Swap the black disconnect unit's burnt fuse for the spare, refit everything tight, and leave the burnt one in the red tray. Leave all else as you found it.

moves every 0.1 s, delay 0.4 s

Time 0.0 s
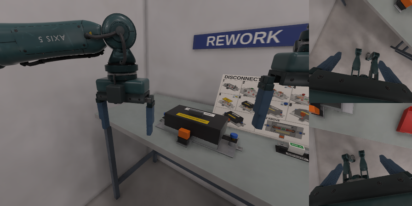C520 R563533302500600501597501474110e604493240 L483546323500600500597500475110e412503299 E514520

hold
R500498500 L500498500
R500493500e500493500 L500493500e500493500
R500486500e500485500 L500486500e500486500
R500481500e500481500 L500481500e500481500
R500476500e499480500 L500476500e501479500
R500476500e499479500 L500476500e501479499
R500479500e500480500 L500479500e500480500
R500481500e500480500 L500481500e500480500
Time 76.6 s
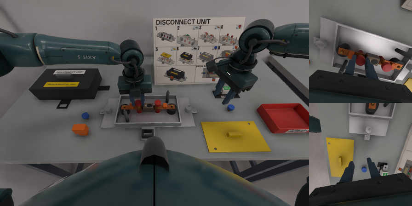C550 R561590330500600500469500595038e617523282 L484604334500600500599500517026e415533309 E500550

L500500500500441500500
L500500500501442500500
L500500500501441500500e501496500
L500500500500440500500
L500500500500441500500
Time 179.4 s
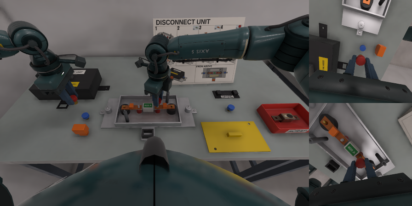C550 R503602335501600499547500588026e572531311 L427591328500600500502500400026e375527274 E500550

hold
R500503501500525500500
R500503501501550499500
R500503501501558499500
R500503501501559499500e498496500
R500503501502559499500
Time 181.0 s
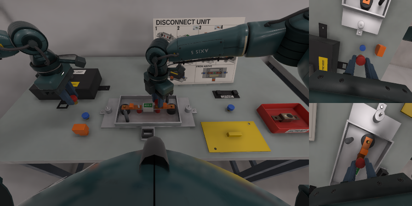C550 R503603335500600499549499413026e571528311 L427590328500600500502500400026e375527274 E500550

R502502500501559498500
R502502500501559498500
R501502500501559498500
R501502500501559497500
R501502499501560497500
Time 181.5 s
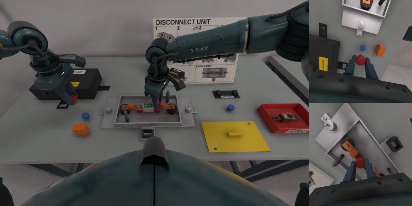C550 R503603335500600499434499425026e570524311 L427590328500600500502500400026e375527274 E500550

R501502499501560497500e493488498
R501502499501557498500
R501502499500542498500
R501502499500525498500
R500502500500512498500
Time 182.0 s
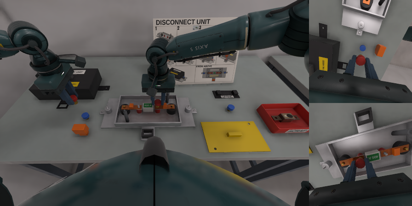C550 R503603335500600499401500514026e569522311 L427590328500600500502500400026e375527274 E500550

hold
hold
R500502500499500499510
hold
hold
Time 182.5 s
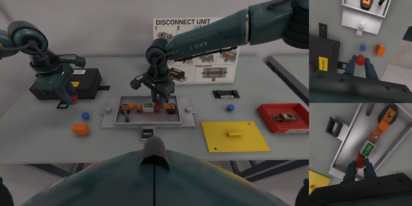C550 R503603335501600500431501572026e566518310 L427590328500600500502500400026e375527274 E500550

hold
R501500499500496500500
R501500500499475500500
R500500500499453501500
R500500500499444501500
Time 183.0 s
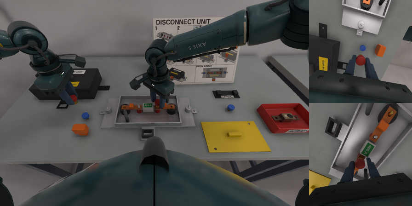C550 R503604335502600499431502572036e566518310 L427590328500600500502500400026e375527274 E500550

R500500500499442501500
R500500500499442501500e502505501
R500500500499441501500
R500499500499440501500
R500500500499442500500
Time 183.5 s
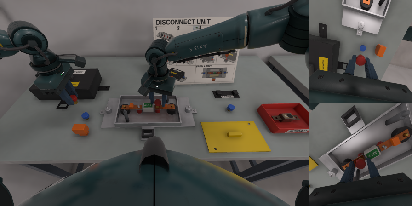C550 R503604335501600499402502522036e568521310 L427590328500600500502500400026e375527274 E500550

R500501500499442501500
R499500500499441501500
R500500500499440501500e502503500
R500500500499441501500
R500500500499442501500
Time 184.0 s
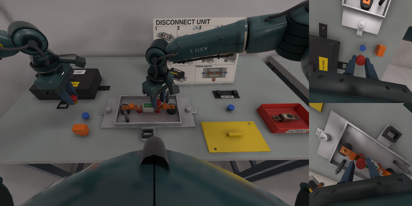C550 R503604335502600499437500423036e569525311 L427590328500600500502500400026e375527274 E500550

R500500500499442500500
R500500500499441500500
R500500500499442501500
R500500500499442501500e502503500
R500500500499442501500
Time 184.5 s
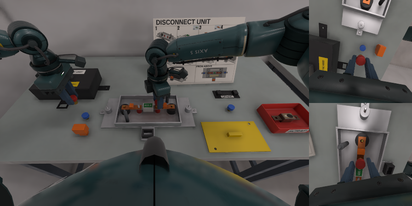C550 R503604335501600499552498414036e571529311 L427590328500600500502500400026e375527274 E500550

R500500500499441500500
R500501500499441500500
R500500500499442501500e501502500
R500500500499445501500
R500500500499458500500
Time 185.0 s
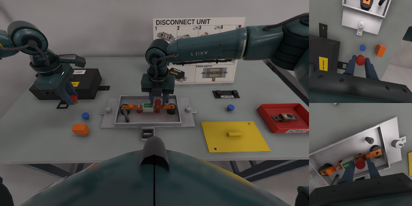C550 R503604335501600499600499497036e572531311 L427590328500600500502500400026e375527274 E500550

R500500500499475500480
R500500500500489500500
hold
hold
R500500500500504500500
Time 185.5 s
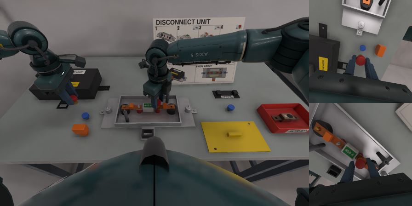C550 R503604335501600499556500583036e572532312 L427590328500600500502500400026e375527274 E500550

R500500500501524500500
R500500500501547499500e498495500
R501500500501557499500
R501500501501559499500
R501500501501558498500
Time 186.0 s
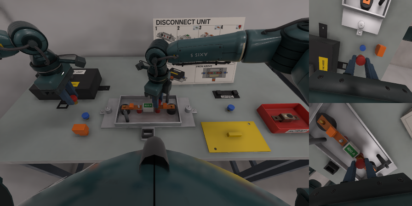C550 R503604335501600499550500587026e572533312 L427590328500600500502500400026e375527274 E500550

R501500501502558498500
R501500501502559497500e495492500
R501500500501559498500
R501500500501558498500
R501500500501558498500
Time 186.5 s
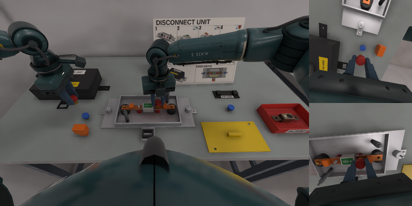C550 R503604335500600498600500504026e572532311 L427591328500600500502500400026e375527274 E500550

R501500500500559498500e495493500
R501500500500558498500
R501500500501559498500
R501500500501559498500
R501500500501559499500
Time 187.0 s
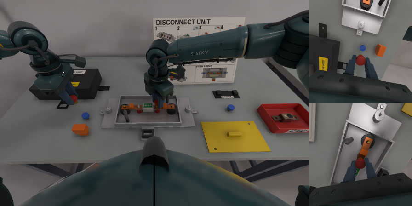C550 R503604335500600499538499408026e571528311 L427591328500600500502500400026e375527274 E500550

R501500500501559499500e497491499
R501500500501558498500
R501500500502558498500
R501501500502558498500
R501501500501559497500
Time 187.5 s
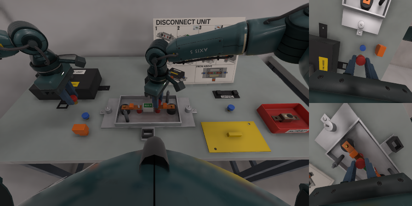C550 R503604335501600499442499418026e570526311 L427590328500600500502500400026e375527274 E500550

R501501500501559497500
R501501500501556498500e493488498
R501500500500542498500
R501500500500524498500
R501500500500511499500
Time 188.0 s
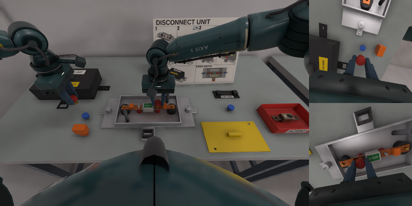C550 R503604335500600499401500515026e569522311 L427591328500600500502500400026e375527274 E500550

hold
hold
R501500500500500499510
hold
hold
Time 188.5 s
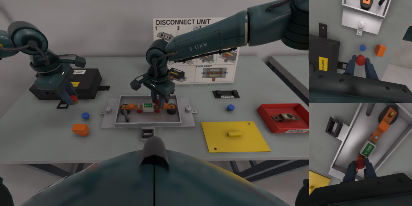C550 R503604335500600500431501572026e567518310 L427591328500600500502500400026e375527274 E500550

hold
R499500500499496500500
R500500500499475500500
R500500500499453500500
R500500500499443501500
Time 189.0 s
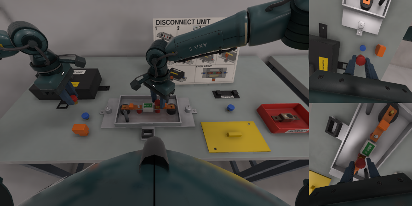C550 R504604335501600500431501572036e567518310 L427591328500600500502500400026e375527274 E500550

R500500500499442501500
R500500500499441501500
R500500500499442501500
R500500500499442501500e501505501
R500500500499442501500
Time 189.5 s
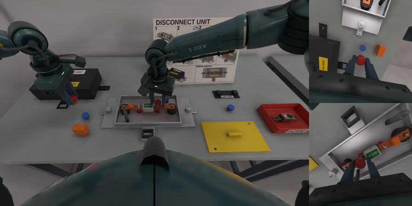C550 R503604335501600499403502523036e568521311 L427591328500600500502500400026e375527274 E500550

R500500500499441501500
R500501500499442500500
R500500500499442501500
R500500500499442501500e502503500
R500500500499442501500
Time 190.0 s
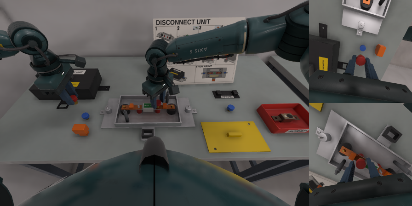C550 R503604335501600499437500422036e570525311 L427591328500600500502500400026e375527274 E500550

R499500500499442501500
R500500500499441501500
R500500500499441500500
R500500500499442500500e500501500
R500500500499441501500
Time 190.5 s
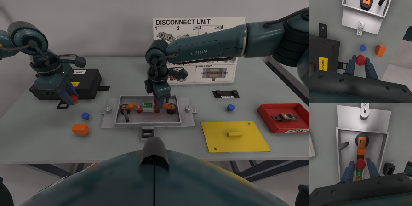C550 R503604335501600499541499409036e571528311 L427591328500600500502500400026e375527274 E500550

R500500500499441501500
R500500500499442500500
R500500500499442500500
R500500500499445501500
R500500500499459501500e500500500
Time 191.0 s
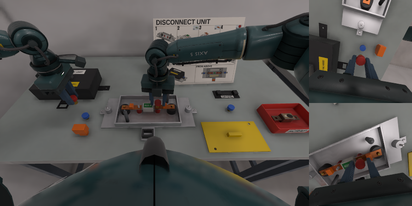C550 R504604335501600499600499497036e572531311 L427591328500600500502500400026e375527274 E500550

R500500500500475500481
R500500500500489500500
hold
hold
R500500500500504500500
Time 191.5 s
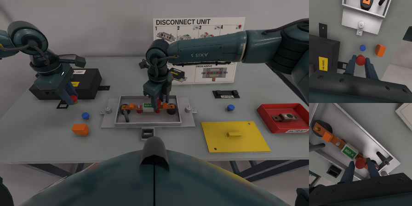C550 R503604335501600499556500583036e572533311 L427590328500600500502500400026e375527274 E500550

R500500500500524499500
R500500500501547499500
R500500500501557499500
R501500501501558499500
R501500501502558499500e498494500
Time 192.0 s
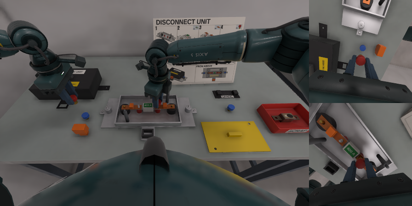C550 R503604335501600499550500587026e572532312 L427590328500600500502500400026e375527274 E500550

R501500501502559498500
R501500501501559498500
R501500501501559498500
R501500501501559497500e495493500
R501500501501559497500
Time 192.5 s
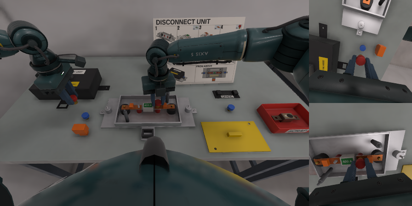C550 R503604335500600498600500505026e572531311 L427590328500600500502500400026e375527274 E500550

R501500500501559498500
R501500500501558499500
R501500500501559499500e495492500
R501500500501560498500
R501501500501558498500
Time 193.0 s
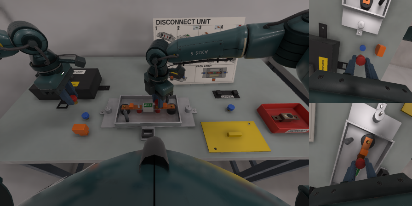C550 R503604335501600499548499412026e571529311 L427590328500600500502500400026e375527274 E500550

R501501500501558499500
R501501500502559498500
R501501500502559498500
R501501500501558498500e495491499
R501501500501558498500
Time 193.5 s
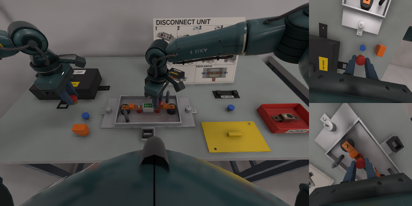C550 R503604335501600498434499425026e570526311 L427591328500600500502500400026e375527274 E500550

R501501500501558498500
R501501500501556498500
R501501500500541498500
R501500500500525498500
R501500500500512498500
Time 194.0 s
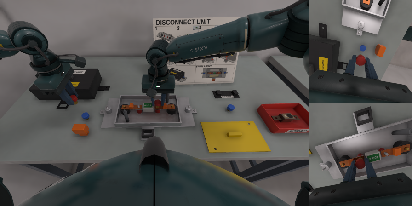C550 R503604335500600499401500515026e569522311 L427591328500600500502500400026e375527274 E500550

hold
hold
R501500500499499499510
hold
hold
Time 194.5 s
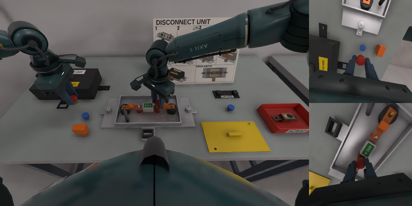C550 R503604335500600500431500573026e568520310 L427591328500600500502500400026e375527274 E500550

hold
R499500500500496500500
R499500500500476500500e499500500
R500500500499454500500
R500500500499444501500
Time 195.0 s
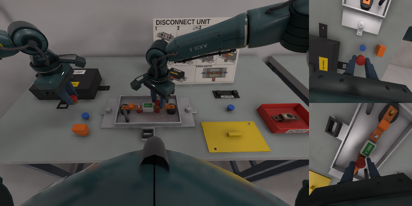C550 R504604335501600499431501572036e567520310 L427590328500600500502500400026e375527274 E500550

R500500500499441501500
R500500500499442500500
R500500500499442500500
R500500500499441501500e502506501
R500500500499441501500
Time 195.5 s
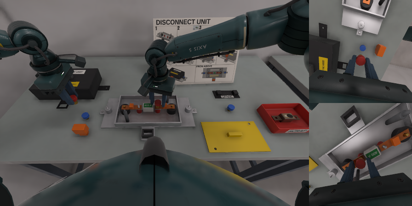C550 R503604335501600499401501511036e569523311 L427590328500600500502500400026e375527274 E500550

R500500500499441501500
R500501500499441501500
R500500500499442501500e502503500
R501500500499442500500
R500500500499442500500
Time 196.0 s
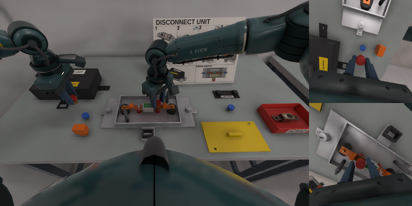C550 R503604335501600500437501423036e570526311 L427590328500600500502500400026e375527274 E500550

R500500500499441500500
R500500500499442501500
R500500500499441501500
R500500500499441500500e501502500
R500500500499440500500
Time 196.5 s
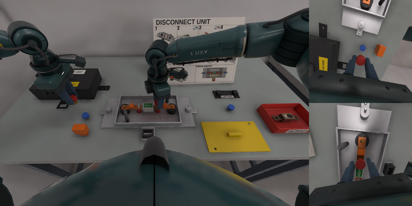C550 R504604335502600499542499409036e571529311 L427590328500600500502500400026e375527274 E500550

R499500500499442500500
R500500500499441500500
R500500500499441501500
R500500500498444501500e500500500
R500500500499459500500
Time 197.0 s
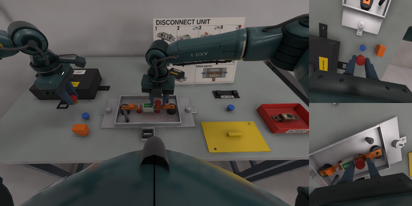C550 R504605335501600499600499508036e572532312 L427591328500600500502500400026e375527274 E500550

R500500500500475500480
R500501500500489500500
R500500500500497500500
hold
R500500500500504500500
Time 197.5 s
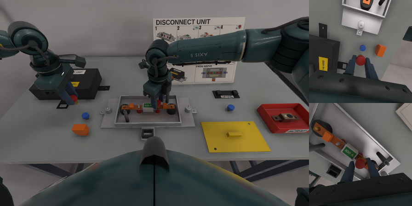C550 R503604335501600499556500583036e572532311 L427591328500600500502500400026e375527274 E500550

R500500500500524500500
R500500500501545499500
R500500501501554499500
R500500501501556499500
R501500501502556498500
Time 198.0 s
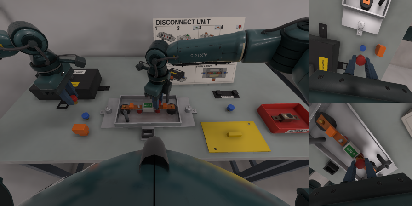C550 R503605335501600499549500587026e572532312 L427591328500600500502500400026e375527274 E500550

R501500501502557498500e497493500
R501500501501556498500
R501500501501556498500
R501500501501555498500
R501500501501556497500
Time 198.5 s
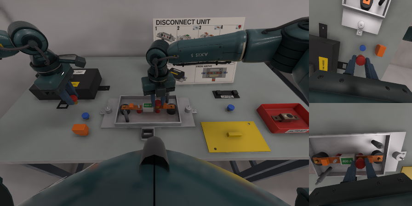C550 R503605335500600499600500509026e572532311 L427590328500600500502500400026e375527274 E500550

R501500501501557497500e495493500
R501500500500556498500
R501500500500556499500
R501500500501557499500e498492499
R501500500501556498500
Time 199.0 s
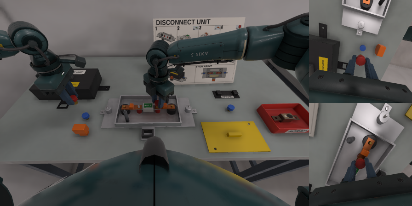C550 R503605335500600499556499417026e571530311 L427591328500600500502500400026e375527274 E500550

R501500500501556498500
R501500500501556498500
R501500500501557498500
R501500500502557498500e495490499
R501500500502556498500
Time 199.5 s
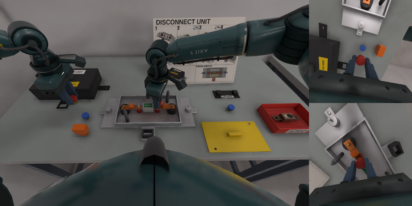C550 R503604335501600499455499411026e570526311 L427590328500600500502500400026e375527274 E500550

R501500500501556497500
R501500500501556497500
R501500500501556498500
R501500500501557498500
R501500500500556498500e492488498
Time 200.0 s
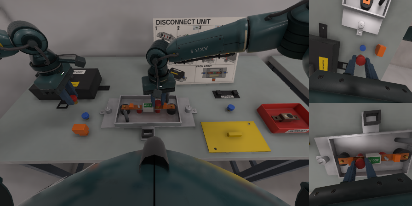C550 R503605335500600499400500496026e569523311 L427590328500600500502500400026e375527274 E500550

R501500500500554498500
R501500500500539498500
R501500500500524499500
R501500500500511499500
hold
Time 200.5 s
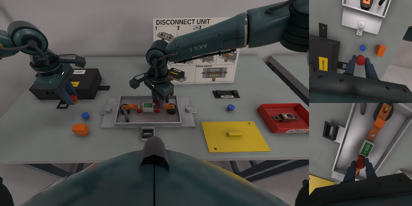C550 R503605335500600500456501590026e566517310 L427590328500600500502500400026e375527274 E500550

hold
R501500500500500500510
hold
hold
R499500500
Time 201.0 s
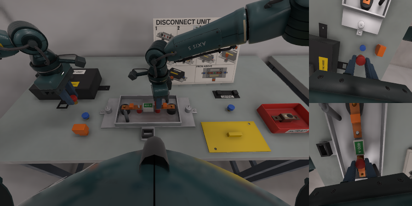C550 R503605335501600499487501599026e565516310 L427590328500600500502500400026e375527274 E500550

R499500500500496500500
R500500500499476500500
R500500500499455500500
R500500500499446500500
R500500500499444501500
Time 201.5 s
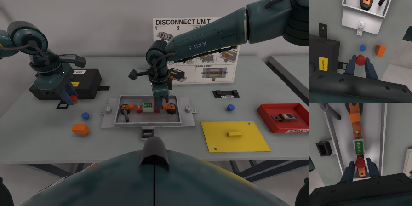C550 R504605335501600500487501599036e565516310 L427590328500600500502500400026e375527274 E500550

R500501500499444501500
R500500500499444501500
R500500500499444500500
R500500500499444500500e501505501
R500500500499444501500
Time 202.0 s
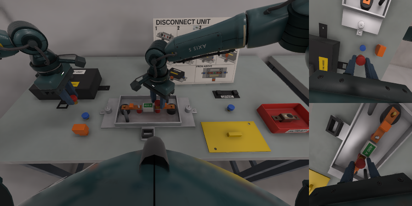C550 R504605335501600499421502562036e567521310 L427590328500600500502500400026e375527274 E500550

R500500500499443501500
R500500500499444501500
R500500500499444501500
R500500500499444501500e502503500
R500500500499444501500
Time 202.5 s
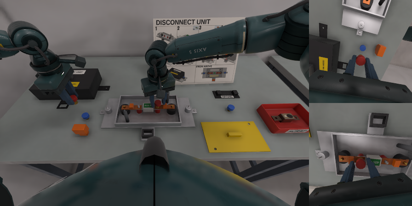C550 R504605335502600499408501461036e569525311 L427591328500600500502500400026e375527274 E500550

R500500500499444500500
R500500500499444500500
R500500500499444501500
R500500500499444501500
R500500500499444500500e500501500
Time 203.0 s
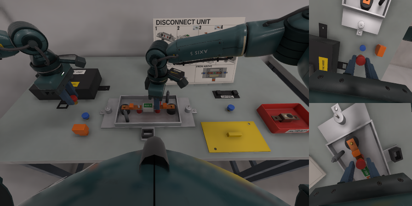C550 R503605335501600499488499401036e570528311 L427591328500600500502500400026e375527274 E500550

R499500500499444500500
R499500500499444501500
R500500500499444501500
R501500500499444500500
R500500500499444500500
